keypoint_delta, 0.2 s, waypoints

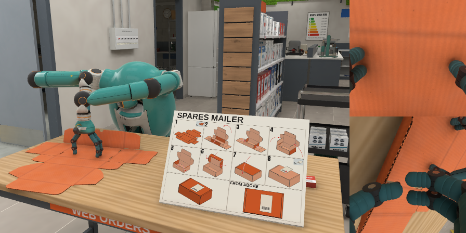R -433 392 1499, 7 86 -51, 26 -51 -82, 3, tips 0 -14 128, 12 6 130, -12 6 130. L -392 482 1339, 0 100 -2, -96 0 29, 100, tips 0 59 146, 12 -58 147, -12 -58 146. Base. Camera 501, 0 24 97, 100 1 0

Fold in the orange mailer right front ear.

R483498509514501504516506513t500505501i500499501m500499501 L502522501513500497485502505t500494501i500501500m500515502
